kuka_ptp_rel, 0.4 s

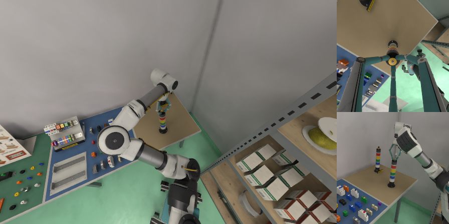R joints 137 -8 74 116 48 91 -71, 313 -544 296, 1 0 -100, -74 68 0, 21, tips 0 -17 199, 14 8 199, -14 10 199. Torso joints 233. Base. Head -74 53. Camera 130 -78 948, 17 -58 -80, -96 -28 0

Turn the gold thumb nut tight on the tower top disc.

PTP_REL {A1 -8.93, A2 2.31, A3 -7.44, A4 0.68, A5 4.77, A6 7.68, A7 39.60}
GRIP(6.6)
SET_index({index_x -2.9, index_y -0.5, index_z -1.3})
SET_middle({middle_x 1.6, middle_y -2.0, middle_z -1.2})
